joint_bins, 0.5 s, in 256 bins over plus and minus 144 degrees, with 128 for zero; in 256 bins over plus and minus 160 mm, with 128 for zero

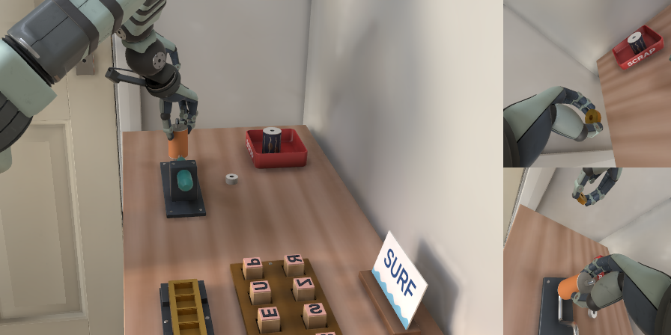R joints 126 -2 54 106 40 12 -8, 477 64 908, 0 -1 -100, 91 42 0, 31, tips 12 18 104, 20 61 105, 5 62 105, -8 36 47. L joints 147 27 23 117 33 6 -10, 524 227 958, 0 0 -100, -100 -8 0, 23, tips 13 -21 104, 20 -56 105, 6 -57 105, -9 -36 47. Torso joints 687. Base. Camera -70 -1038 1415, 50 75 -43, 84 -54 3

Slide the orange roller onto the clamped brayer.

127 128 128 128 128 129 127 50 128 124 129 128 130 128 127 130 129 128 128 128 128 128 128 128 128 128 128 23 128 128 128 128 128 128 128 128 128 128 128 128 127 128 128 128
